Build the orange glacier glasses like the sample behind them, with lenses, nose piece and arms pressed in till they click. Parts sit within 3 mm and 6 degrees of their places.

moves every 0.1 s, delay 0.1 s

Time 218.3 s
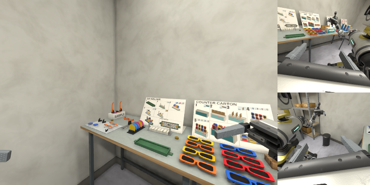C503 R551536298402521497492477597110e618579255 L435538284594519527527505404110e379587229 E498502

hold
R500498500 L500498500
R500494500e500494500 L500494500e500494500
R500488500e500488500 L500488500e501488500
R500482500e500482499 L500482500e501482500
R500478500e500478500 L500478500e499478500
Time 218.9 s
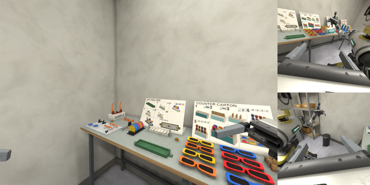C503 R551535298402520497492477597110e618580255 L435537284594519527527505404110e379588229 E498502

R500473500e501475502 L500473500e497474501
R500475500e501476502 L500475500e498476501
R500478500e500479500 L500478500e500479500
R500478500e500479500 L500478500e500479500
R500479500e500479500 L500479500e500479500
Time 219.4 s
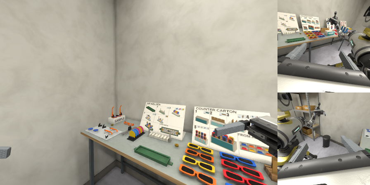C503 R551534298402520497492477597110e619579255 L435536284594519527527505404110e378587230 E498502

R500480500e500480500 L500480500e500480500
R500481500e500481499 L500481500e501481500
R500480500e500480499 L500480500e501480500
R500480500e500479499 L500480500e501480499
R500478500e500479500 L500479500e500478500
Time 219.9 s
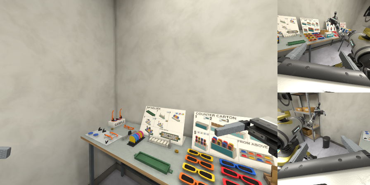C503 R551534298402521497492477597110e619579255 L435536284594519527527505404110e378587230 E498502

R500479500e500479500 L500479500e500479500
R500479500e500479500 L500478500e500479500
R500479500e500479500 L500479500e500479500
R500480500e500480500 L500480500e500480500
R500482500e500482499 L500482500e501482499
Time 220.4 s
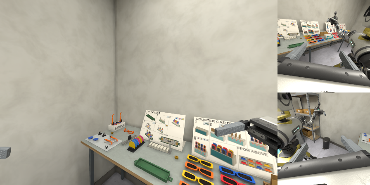C503 R551534298402521497492477597110e619579255 L435536284594519527527505404110e378587230 E498502

R500486500e499484497 L500486500e503485498
R500492500e499490498 L500492500e503491498
hold
hold
hold
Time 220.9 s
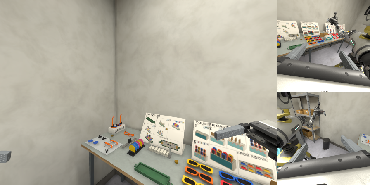C503 R551536298402521497492477597110e618579255 L435538284594519527527505404110e379587229 E498502

hold
hold
B502500503
B508500511
B517500524
R499500502 B527501538
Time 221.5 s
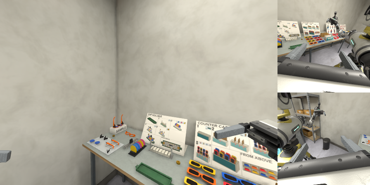C503 R551536298402521497492477597110e618579253 L435538284594519527527505404110e379587230 E498502

B535502551
L499500501 B542502561
R499500501 L499500500 B547503568
B551503573
B552504576
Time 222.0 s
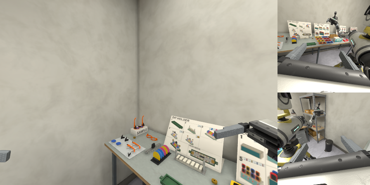C503 R551536299402520497492477597110e619579249 L435537284594519527527505404110e379587230 E498502

B552504576
L499500499 B550504573
B546503567
L500500500 B540502558
B533501548
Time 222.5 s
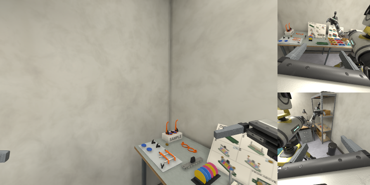C503 R551536299402521496492477597110e619579250 L435538284594519527527505404110e380587229 E498502

B524501536
B515501523
B507500510
R501499498 L501499499 B506500500
B513500496
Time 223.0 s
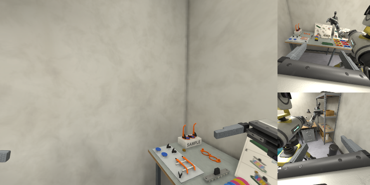C503 R551536299402521496492477597110e618579255 L435538284594519527527505404110e379587229 E498502

B524500494
B535500492
B545499489
B552499488
B558499487
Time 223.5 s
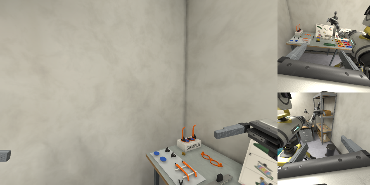C503 R551536298402521497492477597110e618579253 L435538284594519527527505404110e379587226 E498502

B563499485
B567499484
B569499484
B569499484
B567499484
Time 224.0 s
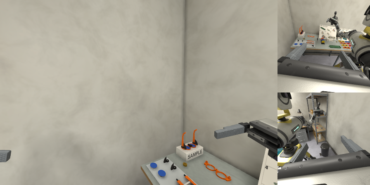C503 R551536298402521497492477597110e618579252 L435538284594519527527505404110e379587225 E498502

B564499484
B560499485
R500500499 B555500487
B548500489
B540500491
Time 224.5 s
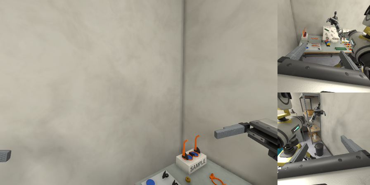C503 R551536298402521497492477597110e618579252 L435538284594519527527505404110e379587226 E498502

B531499493
B521500495
B510500497
B503500496
B502500488
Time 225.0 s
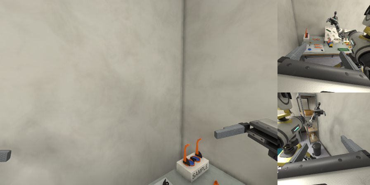C503 R551536298402521497492477597110e618579254 L435538284594519527527505404110e379587229 E498502

B505500476
R501501501 L501501502 B508500464
B510499453
B512499444
B514499436
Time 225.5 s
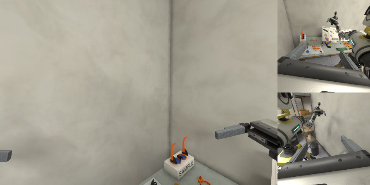C503 R551536298402521497492477597110e617579257 L435538285594519527527505404110e379587226 E498502

B515500430
R500500500 B515499425
B516499422
B516499421
L501500501 B516499422
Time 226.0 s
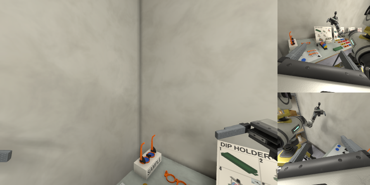C503 R551536298402520497492477597110e617579257 L435538284594519527527505404110e379587225 E498502

B515499425
B514499430
B513499437
L499500499 B512499446
B510500456
